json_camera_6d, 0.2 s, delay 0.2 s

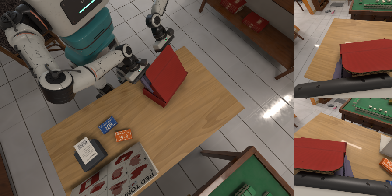R 26 -47 765, 50 60 62, -61 76 -24, 2. L 160 -220 827, 50 60 62, -57 77 -29, 2. Base. Camera 1600, -1 -33 -94
{"right": {"position": [0.026, -0.047, 0.765], "rotation": [0.614, 0.262, -0.745, -0.610, 0.757, -0.236], "gripper": 0.002}, "left": {"position": [0.160, -0.220, 0.827], "rotation": [0.648, 0.214, -0.731, -0.575, 0.767, -0.285], "gripper": 0.002}, "base": [0.000, 0.000, 0.000]}

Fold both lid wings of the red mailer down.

{"right": {"position": [0.026, -0.046, 0.765], "rotation": [0.609, 0.262, -0.749, -0.617, 0.750, -0.238], "gripper": 0.000}, "left": {"position": [0.160, -0.221, 0.827], "rotation": [0.650, 0.210, -0.730, -0.574, 0.765, -0.291], "gripper": 0.014}, "base": [0.000, 0.000, 0.000]}
